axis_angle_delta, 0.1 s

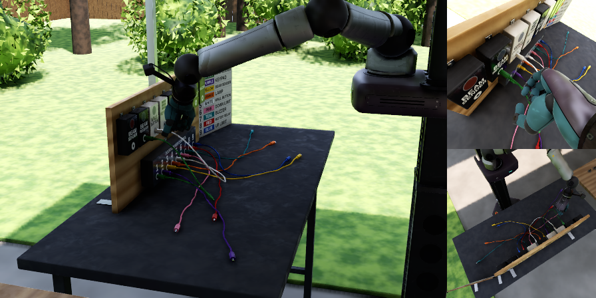R 634 272 206, 30 18 -94, 20 -97 -12, 7, tips 18 31 106, 18 63 107, 7 43 74, -10 41 64, -22 40 58. Base. Camera 82 1642 645, 26 -92 -31, -96 -27 0

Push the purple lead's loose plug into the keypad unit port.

position: -3.0 2.8 -0.4; rotation: -0.07 -0.03 1.00 11.6; gripper: 0.8; thumb: -0.1 0.0 0.0; index: -0.1 0.0 0.0; middle: 0.0 0.0 0.0; ring: 0.0 0.0 0.1; little: 0.1 0.0 0.1
base: 0.0 0.0 0.0
